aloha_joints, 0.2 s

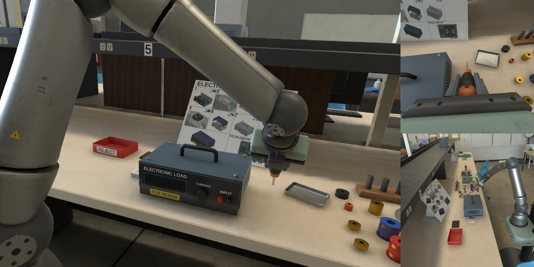R joints 30 15 -33 114 67 50 -103, 424 -372 136, 71 -2 -71, -3 -100 0, 31. Torso joints 442. Base. Camera -194 -362 388, 91 28 -30, 31 -95 6
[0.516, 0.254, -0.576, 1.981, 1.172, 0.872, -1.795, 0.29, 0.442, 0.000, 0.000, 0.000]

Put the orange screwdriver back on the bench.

[0.536, 0.279, -0.556, 2.020, 1.253, 0.850, -1.895, 0.20, 0.442, 0.000, 0.000, 0.000]
